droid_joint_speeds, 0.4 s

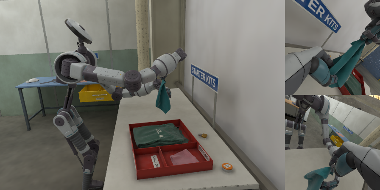R joints 96 20 -55 63 114 -107 -79, 749 -32 1171, -12 14 -98, -63 75 18, 0, tips 19 56 150, 30 68 153, 6 68 153. L joints 50 18 -17 83 90 -70 14, 741 6 994, -41 -85 -33, -90 43 0, 26, tips 21 -35 153, 30 -80 155, 6 -83 154. Torso joints 509. Base. Camera 533 -1687 1539, 2 96 -29, 100 -3 -4

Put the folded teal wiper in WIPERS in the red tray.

[0.00, 0.00, 0.00, 0.00, 0.00, 0.00, 0.00, 1.00, 0.000, 0.000, 0.000, 0.000, 0.000, 0.000, 0.000, 0.000, 0.000, 0.00, 0.00, 0.00, 0.00, 0.00, 0.00, 0.00, 0.89, 0.000, -0.012, 0.000, 0.000, 0.018, 0.000, 0.000, 0.012, 0.000, 0.000, 0.000, 0.000, 0.000]
